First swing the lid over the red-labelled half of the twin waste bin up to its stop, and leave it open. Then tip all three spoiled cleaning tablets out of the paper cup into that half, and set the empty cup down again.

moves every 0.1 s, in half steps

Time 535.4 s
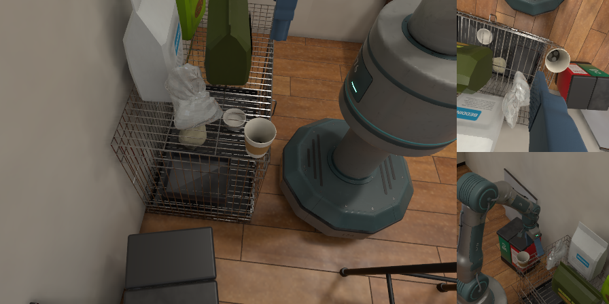C559 R530594372500600500490500401090e595461385

R502498500500500500460
R498510488499494504460
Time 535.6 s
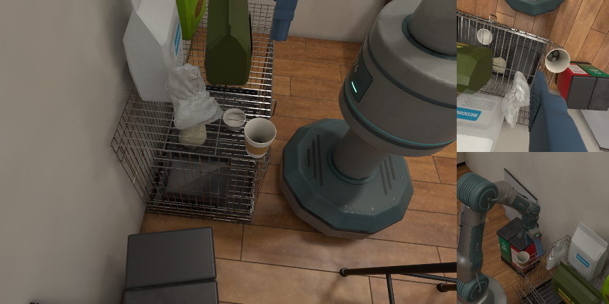C559 R530594372500600500490500400090e595461385

R495526470498488511460
R492546453497480517500
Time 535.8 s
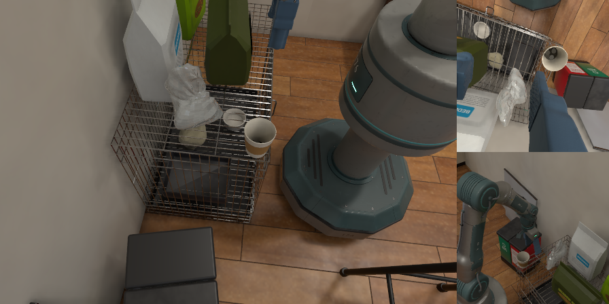C559 R529598368495600499496499400058e594461383

R490558439494474523460
R486566431492472526460
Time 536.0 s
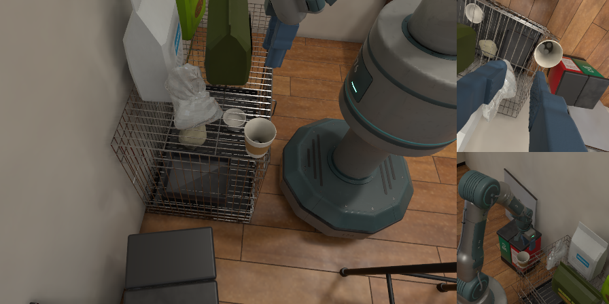C559 R527604361487599496506497400022e590463380

R486568427492472526465
R485568425492472528500
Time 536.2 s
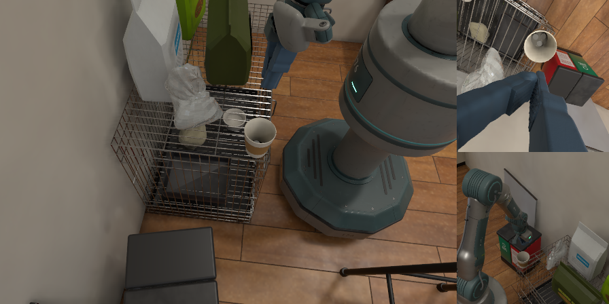C559 R526610355481598494514496401000e585466376

R485568425492472528500
R487568425490472528500
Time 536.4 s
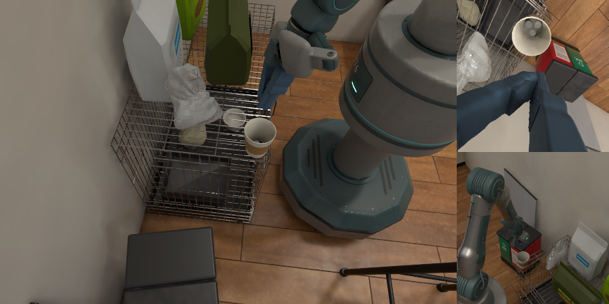C559 R523620346471595487527496404000e579470371

R488570419490472528500
R490572416490474528500
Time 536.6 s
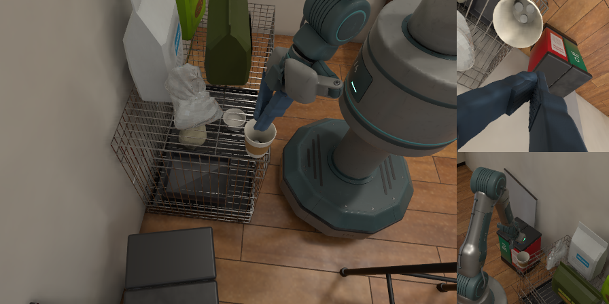C559 R522627337463591482537496407000e572476364

R487576421490480528500
R487578423490486526500
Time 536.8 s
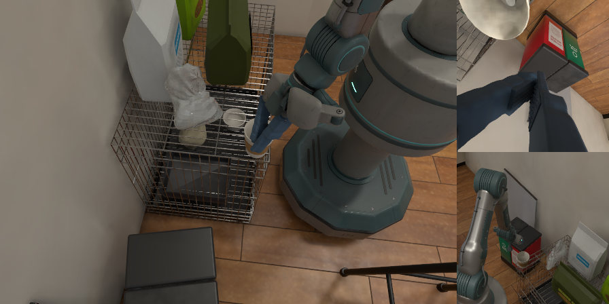C559 R521634331458588478542497409000e565484356

R487580425492492524500
R488582429493498519500
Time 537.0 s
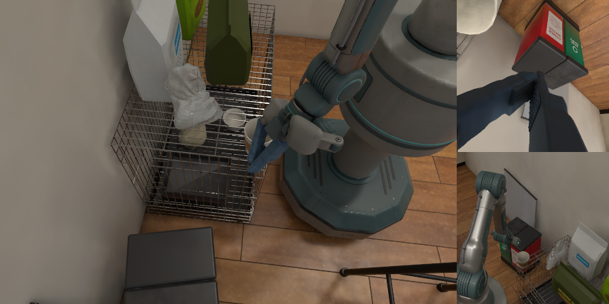C559 R519642323452584474545498411000e560494346

R487584433493504517500
R487586435493512517500
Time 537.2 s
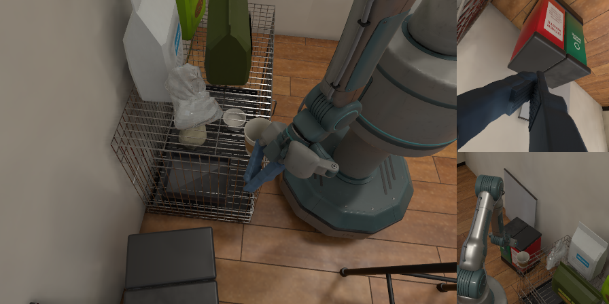C559 R517654314445579473543499410000e557505337

R490590439494518515500
R490590441496522513500
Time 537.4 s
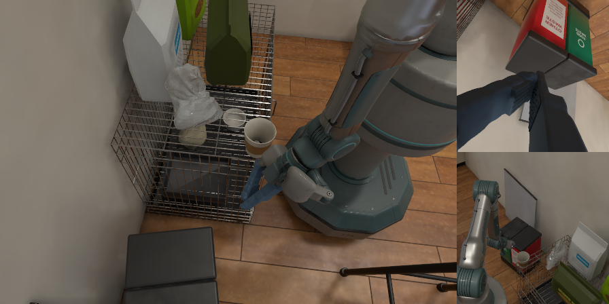C559 R516664307440576476537500407000e557517328

R489590445496526511500
R491588447497528509500
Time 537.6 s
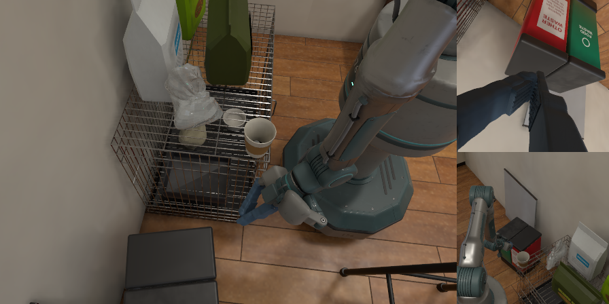C559 R515674301435574481528500404000e559528320

R491586449497528509500
R493570457497522507500
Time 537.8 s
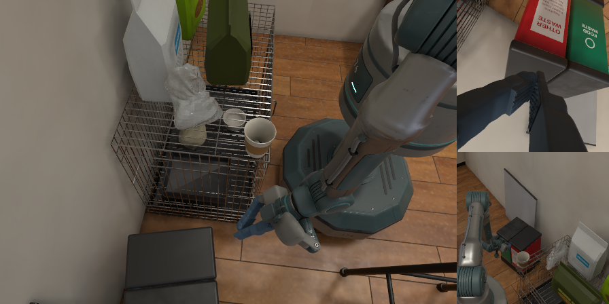C559 R514683296431571487518500402000e563539313

R497552470499516504500
R499528482498510502500
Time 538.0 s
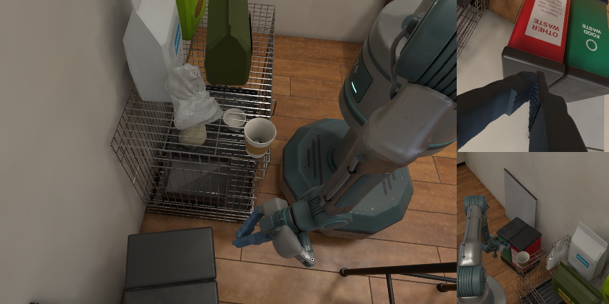C559 R513687294430571490514500401000e565546310

hold
hold
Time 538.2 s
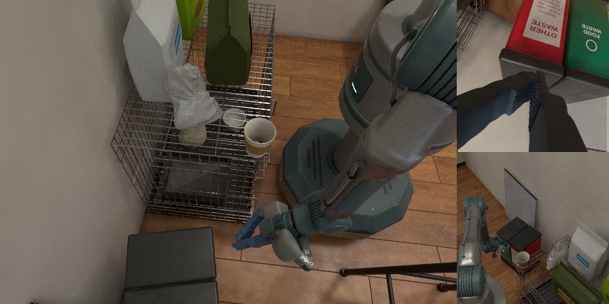C559 R513688293430570491512500401000e566548309

hold
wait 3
R500496502
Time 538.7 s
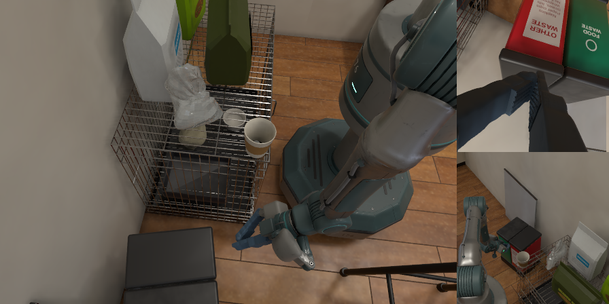C559 R513688293430571491512500401000e566548309

R500494502
hold
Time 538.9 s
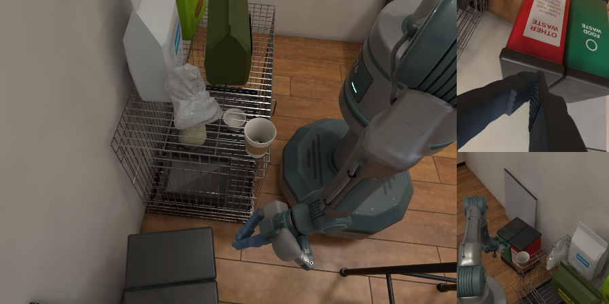C559 R513688293430571491512500401000e566548309

hold
R500502500
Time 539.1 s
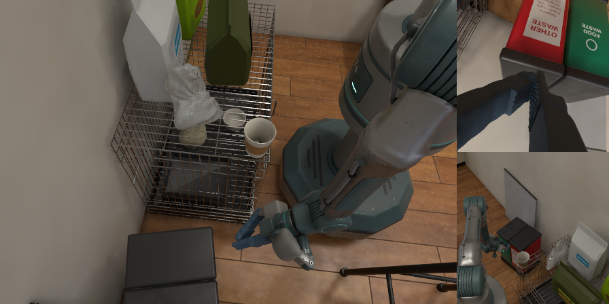C559 R513688293430571491512500401000e566548309

R494522499
R488546500
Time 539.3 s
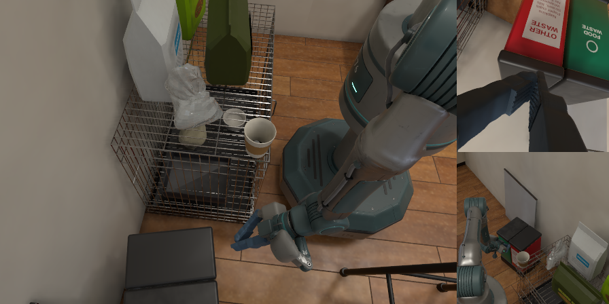C559 R513690293430570491512500401000e565550309

R482570499
R477580496
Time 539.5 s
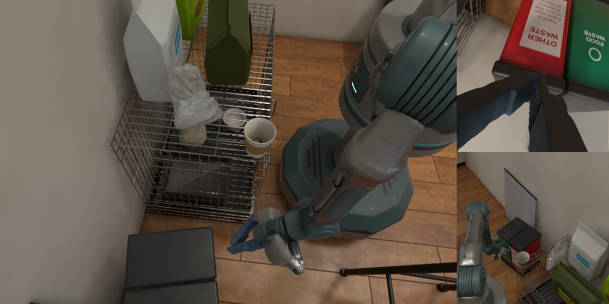C559 R510700292430571491512500401000e564557310

R475572496
R473554496
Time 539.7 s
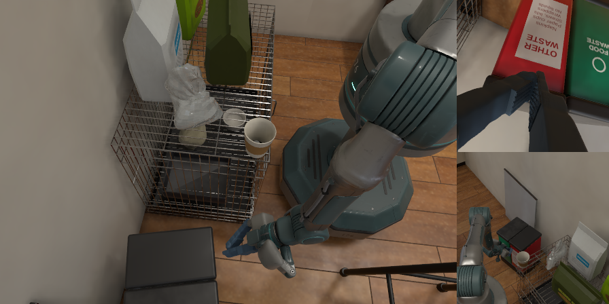C559 R507707292430570492512500401000e563566311

R467538497
R467530497
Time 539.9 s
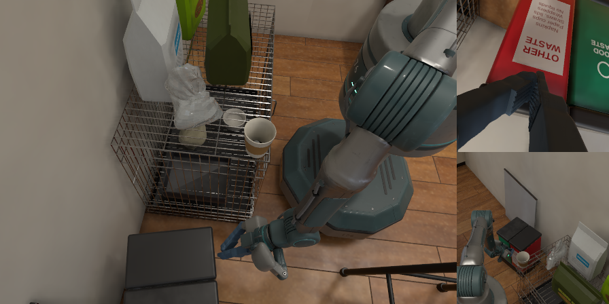C559 R503711292430570491512500401000e562572313

R475508498
R488488498
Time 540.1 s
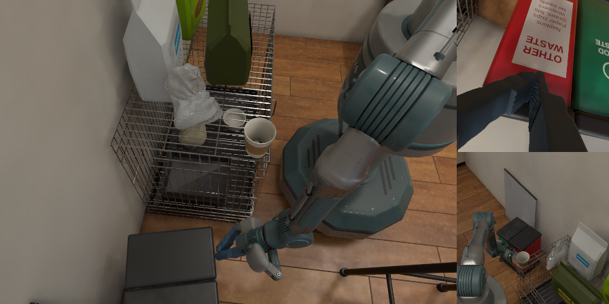C559 R501712291430570491512500401000e561574314

R493470497
R494464499
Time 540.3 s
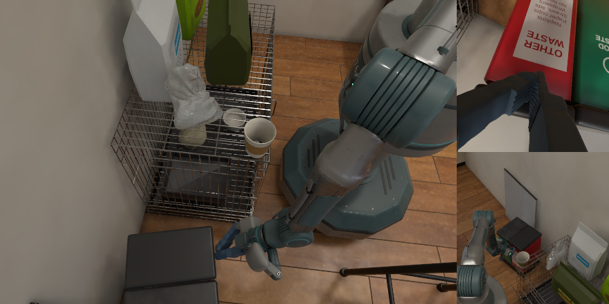C559 R501709291430571491512500401000e560572314

R488454500
R482444499500500502500
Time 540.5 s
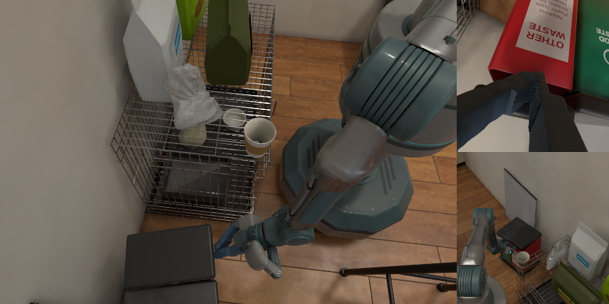C559 R499705291430571491512500401000e560568314

R473430496
R467420495
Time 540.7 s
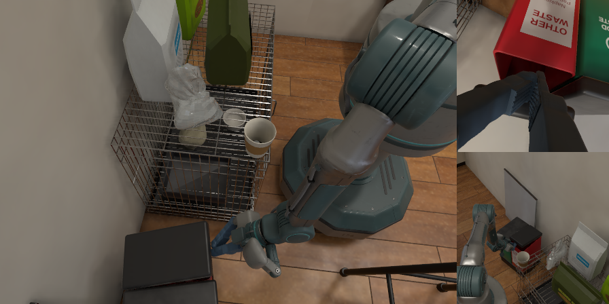C559 R497697291429570491512500401000e559562315

R460412492498500502500
R456412493
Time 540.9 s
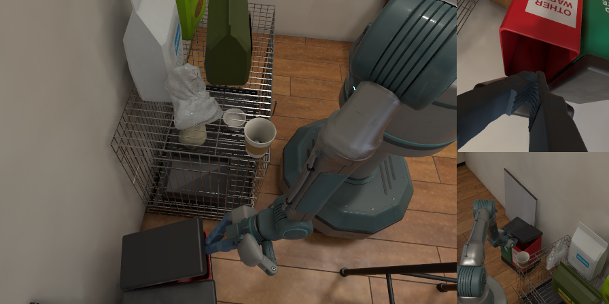C559 R493688290429570491512500401000e557554316

R450414492499500504500
R444418491
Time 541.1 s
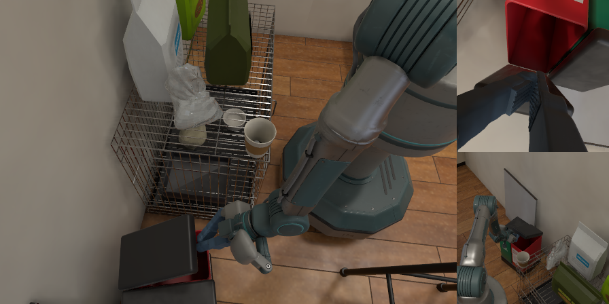C559 R488680290428569491512499401000e556547318

R438424492501500504500
R430430492
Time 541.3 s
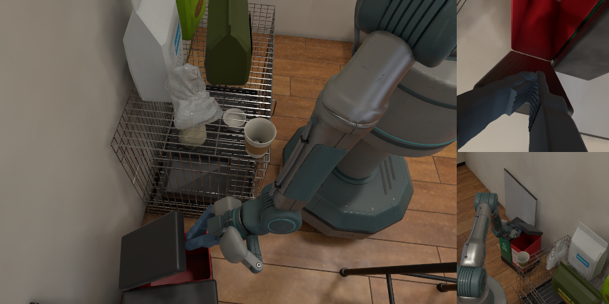C559 R482672289427568491512500401000e555541320

R423440491500500502500
R425444490498500502500
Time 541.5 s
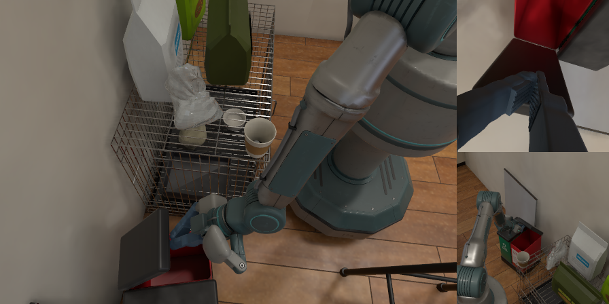C559 R475668288427568491512500401000e553538323

R432452493
R440462494498500502500
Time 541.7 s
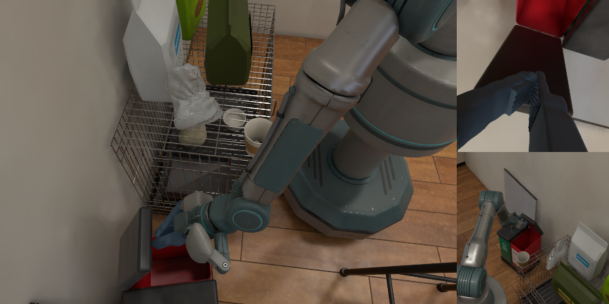C559 R466662287427567491512500401000e551537325

R450472494
R461480494500500502500
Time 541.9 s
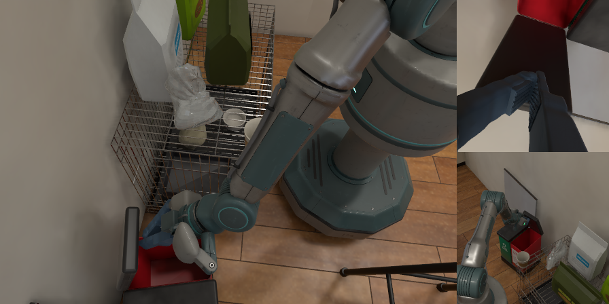C559 R462660286427567491512500401000e550537327

R469486497
R473488498
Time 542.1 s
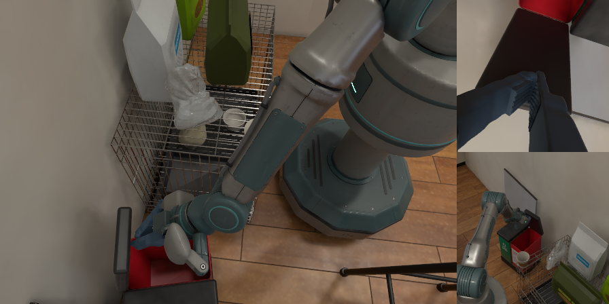C559 R458659286426567491512500401000e549538327

R475490498
R477490498
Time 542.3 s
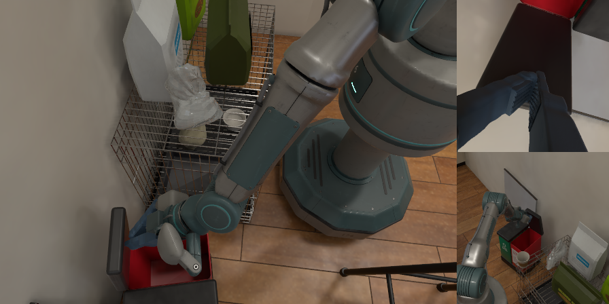C559 R455659286426567491512500401000e548539328

R488492500
R496494501
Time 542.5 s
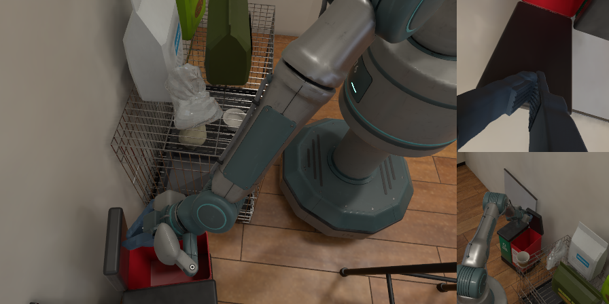C559 R454658285426567491512500401000e548540328

hold
R498494500498500502500
hold
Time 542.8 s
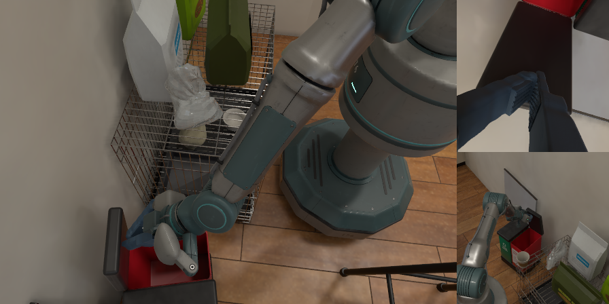C559 R454658285426567491512500401000e548540328

hold
R525488504
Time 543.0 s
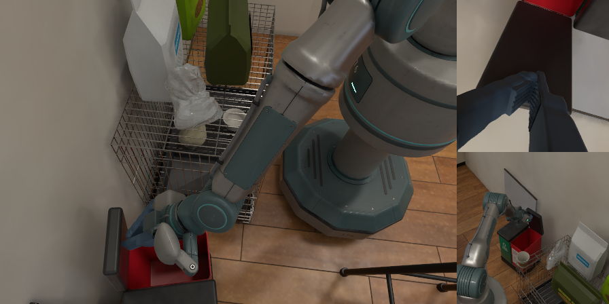C559 R454658285426567491512500401000e548540328

R553478511
R575462522500504500500
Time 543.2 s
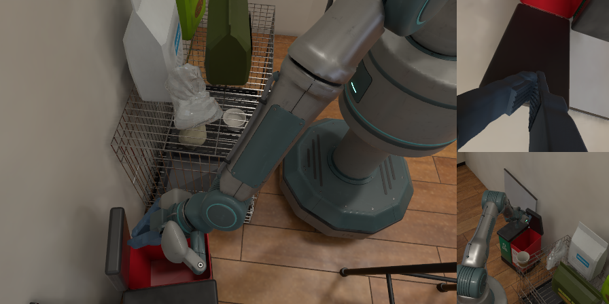C559 R459657286426566490512500401000e549535328

R587452536501510496500
R587440548501514496500
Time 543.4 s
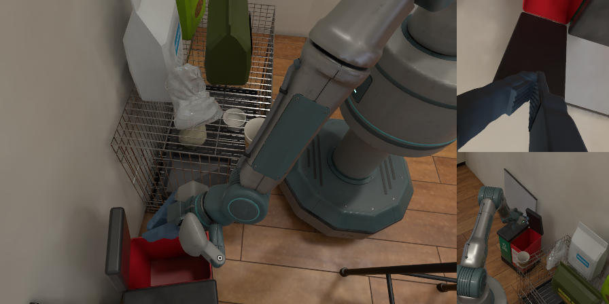C559 R468652289426567493509499400000e553527327

R582434555501516494500
R579434558501518494500
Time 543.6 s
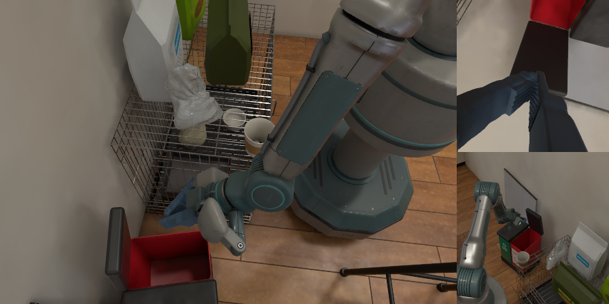C559 R474647293427568495506499400000e557517328

R581434557501520494500
R585440559501520494500
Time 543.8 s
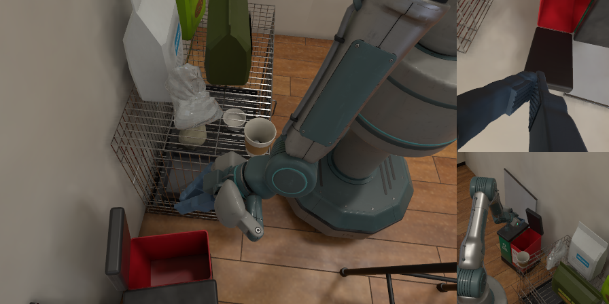C559 R485638300428570501498499400000e562508329

R586446563501518494540
R590462566501518494540
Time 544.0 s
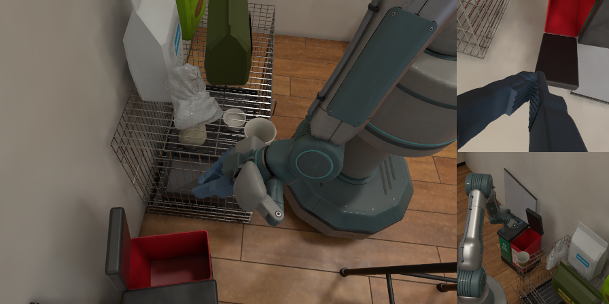C559 R493633307430571505492499400000e567500331

R594476567501518494540
R597494569501518494540
